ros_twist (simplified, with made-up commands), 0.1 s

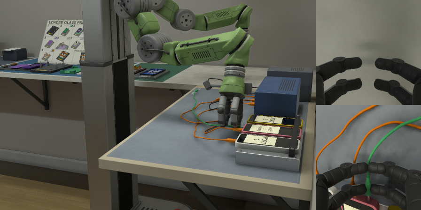R 490 -402 882, 0 -38 -92, -1 92 -38, 0, tips 19 -7 131, 18 7 131, -18 9 130, -18 -11 130. L 364 441 920, 0 0 -100, -1 100 0, 18, tips 18 16 130, 18 -17 130, -18 -17 130, -18 17 130. Base. Camera 714 -1482 1251, -37 89 -26, 93 38 -2

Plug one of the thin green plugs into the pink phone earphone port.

right_twist: {linear: {x: 0.000, y: 0.000, z: 0.000}, angular: {x: 0.00, y: 0.00, z: 0.00}}
right_gripper: {position: 0.000}
right_thumb: {thumb_x: 0.000, thumb_y: 0.000, thumb_z: 0.000}
right_index: {index_x: 0.000, index_y: 0.000, index_z: 0.000}
right_middle: {middle_x: 0.000, middle_y: 0.000, middle_z: 0.000}
right_ring: {ring_x: 0.000, ring_y: 0.000, ring_z: 0.000}
left_twist: {linear: {x: 0.000, y: 0.000, z: 0.000}, angular: {x: 0.00, y: 0.00, z: 0.00}}
left_gripper: {position: 0.017}
left_thumb: {thumb_x: 0.000, thumb_y: 0.000, thumb_z: 0.000}
left_index: {index_x: 0.000, index_y: 0.000, index_z: 0.000}
left_middle: {middle_x: 0.000, middle_y: 0.000, middle_z: 0.000}
left_ring: {ring_x: 0.000, ring_y: 0.000, ring_z: 0.000}
cmd_vel: {linear: {x: 0.000, y: 0.000}, angular: {z: 0.00}}
